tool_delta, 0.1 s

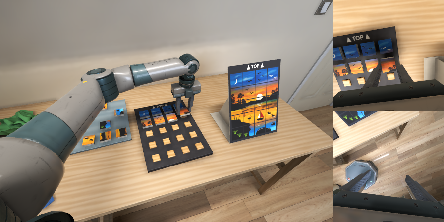R 537 337 100, 0 100 0, 96 0 -29, 128. L 88 555 572, 0 100 0, 96 0 28, 50. Base. Head 17 44. Camera 611, 0 70 72, 100 0 0

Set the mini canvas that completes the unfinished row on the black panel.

R500501500 L499501503500500500494 B500500500
